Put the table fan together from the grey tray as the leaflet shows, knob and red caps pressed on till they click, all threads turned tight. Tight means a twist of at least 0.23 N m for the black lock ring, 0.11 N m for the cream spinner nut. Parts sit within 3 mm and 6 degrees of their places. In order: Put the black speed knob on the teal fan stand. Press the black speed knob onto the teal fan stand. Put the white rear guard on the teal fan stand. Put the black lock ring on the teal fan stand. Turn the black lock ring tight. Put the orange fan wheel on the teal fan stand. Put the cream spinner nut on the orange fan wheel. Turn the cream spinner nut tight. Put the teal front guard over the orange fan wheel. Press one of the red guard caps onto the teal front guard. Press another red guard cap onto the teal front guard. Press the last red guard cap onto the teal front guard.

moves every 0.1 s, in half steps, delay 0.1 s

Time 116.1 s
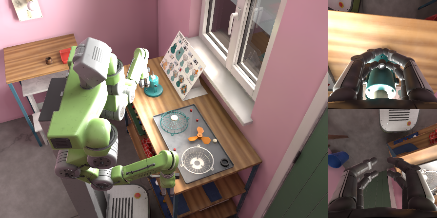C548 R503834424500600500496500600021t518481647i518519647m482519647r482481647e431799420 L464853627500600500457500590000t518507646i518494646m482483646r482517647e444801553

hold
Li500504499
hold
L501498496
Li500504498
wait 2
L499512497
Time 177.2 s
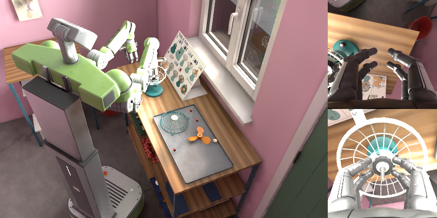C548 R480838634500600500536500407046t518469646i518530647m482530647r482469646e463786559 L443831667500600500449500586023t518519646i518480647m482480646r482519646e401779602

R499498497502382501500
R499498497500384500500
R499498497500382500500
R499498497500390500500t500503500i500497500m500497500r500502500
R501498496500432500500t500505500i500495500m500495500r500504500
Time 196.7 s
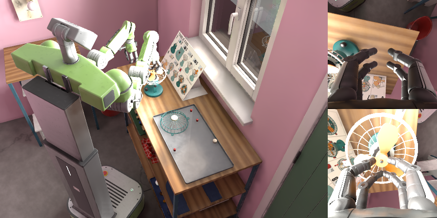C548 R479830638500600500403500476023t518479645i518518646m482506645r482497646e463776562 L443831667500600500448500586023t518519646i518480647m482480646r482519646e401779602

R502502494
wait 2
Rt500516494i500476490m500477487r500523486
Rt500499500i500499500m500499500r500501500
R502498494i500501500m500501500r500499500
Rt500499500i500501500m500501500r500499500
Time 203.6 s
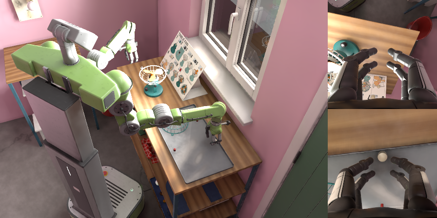C548 R570864521500600500528500404038t518473647i518527646m482527646r482474646e496791503 L443830667500600500449500586023t518519646i518480647m482480646r482519646e401779602

R497522501
R497508501
hold
hold
R497498498t500503500i500498500m500498500r500502500
Rt500505500i500496500m500496500r500504500
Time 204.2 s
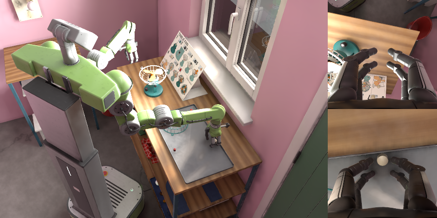C548 R570868521500600500528500404038t518473647i518527646m482527646r482474646e496793503 L443831667500600500449500586023t518519646i518480647m482480646r482519646e401779602

Rt500505500m500496500
Rt500505500i500496500m500496500r500504500
Rt500505500i500496500m500496500r500504500
Rt500505500i500496500m500496500
Rt500505500i500496500m500496500r500504500
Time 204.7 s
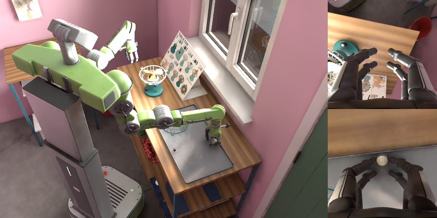C548 R570868521500600500528500404025t518481647i518521646m482521646r482479646e496793503 L443831667500600500449500586023t518519646i518480647m482480646r482519646e402779602

Rt501500500i500501500m500496500r500504500
Rm500496500
Rt500499499m500496500r500504500
Rm500496500r500504500
Rm500496500
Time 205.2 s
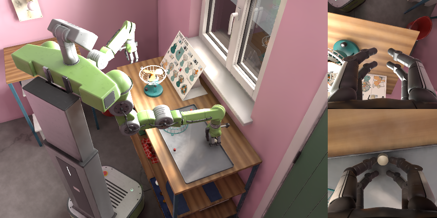C548 R570868521500600500528500404025t519481647i518522646m482516646r482484646e496793503 L443831667500600500449500586023t518519646i518480647m482480646r482519646e402779602

Rm500496500r500504500
Rt500499500m500496500r500504500
Rm500496500
Rm500496500r500504500
Rm500496500r500504500
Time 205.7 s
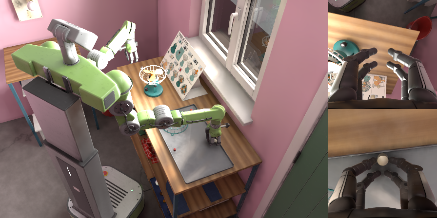C548 R570868521500600500528500404026t518480646i518522646m482510646r482489646e496793503 L443831667500600500449500586023t518519646i518480647m482480646r482519646e401779602

Rm500496500r500504500
Rm500496500r500504500
Rt500501500i500497499m500498499r500502499
Rt500507498i500489497m500490495r500509495
Rt500504500i500496500m500497500r500503500
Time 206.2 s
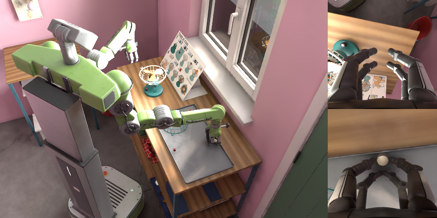C548 R570868521500600500528500404025t518480646i518521646m482507647r482493646e496793503 L443831667500600500449500586023t518519646i518480647m482480646r482519646e401779602

Rt500501500i500499500m500498499r500502500
Rt500506498i500492498m500490496r500509496
Rt500511496i500483494m500483491r500517491
Rt500513495i500481493m500481490r500519490
Rt500513495i500481493m500480490r500519490
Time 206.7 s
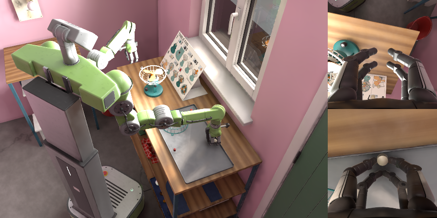C548 R570868521500600500528500404021t518482646i518519646m482505646r482494646e496793503 L443831667500600500449500586023t518519646i518480647m482480646r482519646e401779602

hold
Rr500519490
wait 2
R497478501e499498502
R492458504500498500500e494498501
R474448528500490500500e480498508
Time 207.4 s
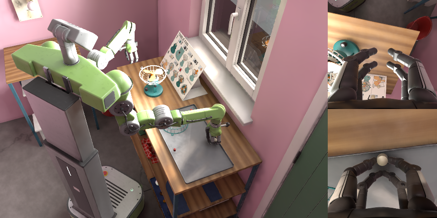C548 R570864522500600500529500404020t518483646i518518646m482505646r482494646e495793502 L443831667500600500449500586023t518519646i518480647m482480646r482519646e402779602

R450446555500484500500e466492518 Le501500503
R432448575500478500500
R423452585500474500500
R421456591501474503500
R422456590501474503500e469496527
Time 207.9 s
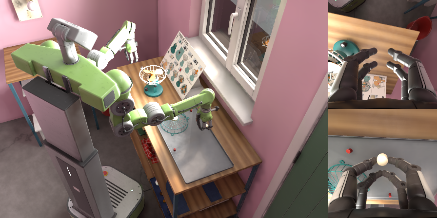C548 R553851542501600500548500412020t518483646i518518646m482505646r482494646e483790508 L443831667500600500448500586023t518519646i518480647m482480646r482519646e402779602

R422456590501474503500e471508529 Le501500503
R419454590501474503500e476508532 Le501496503
R420454588499472502500e477494533
R422454590500472500500e481482535
R421454591502474501500e486480541
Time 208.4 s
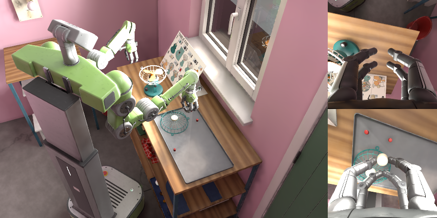C548 R532838567501600500568499427020t518483646i518518646m482505646r482494646e475790515 L443830667500600500449500586023t518519646i518480647m482480646r482519646e402779602

R420456588501474503500e490478544
R420456588501474503500
R422456590502474501500
R421458587502474501500
R421456587502474501500
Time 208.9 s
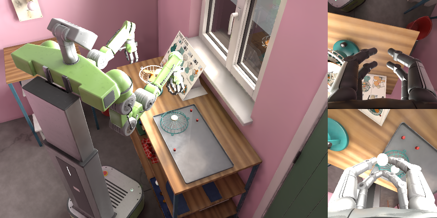C548 R511827592501600500584499446020t518483646i518518646m482505646r482494646e471783528 L443831667500600500448500586023t518519646i518480647m482480646r482519646e401779602

R420460588502474501500
R422466590502472501500
R421476591502472501500
R422486590502474501500
R430492578503478499500
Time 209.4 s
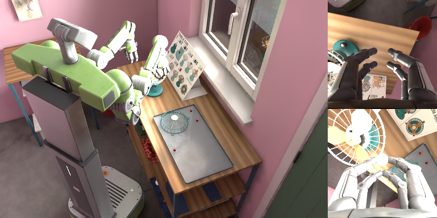C548 R489819617500600499595500470020t518483646i518518646m482505646r482494646e466774546 L443831667500600500449500586023t518519646i518480647m482480646r482519646e401779602

R443496563503482499500
R461498543503488499500
R478498526503492499500
R489500512e498506513
Re503514507 Le502500504
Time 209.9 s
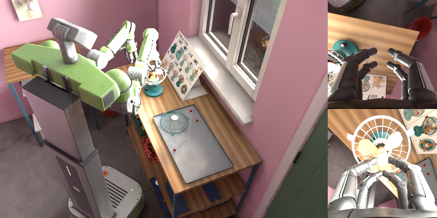C548 R479819629501600499598499480020t518483646i518518646m482505646r482494646e462771554 L443831667500600500449500586023t518519646i518480647m482480646r482519646e401779602

R499498497502500501500
hold
hold
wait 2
R501500496
R502500494
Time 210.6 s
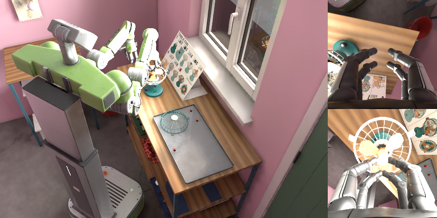C548 R479819629500600500598500480020t518483646i518518646m482505646r482494646e462772555 L443831667500600500449500586023t518519646i518480647m482480646r482519646e401779602

R502500494
hold
hold
hold
R499510497
R499524497
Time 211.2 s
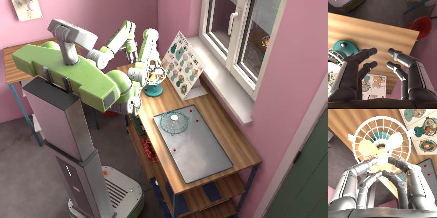C548 R479819629500600500598500480020t518483646i518518646m482505646r482494646e462773555 L443831667500600500449500586023t518519646i518480647m482480646r482519646e401779602

R499526497
R499520497
R499516497
R498514499500508500500
R493508500500548500500
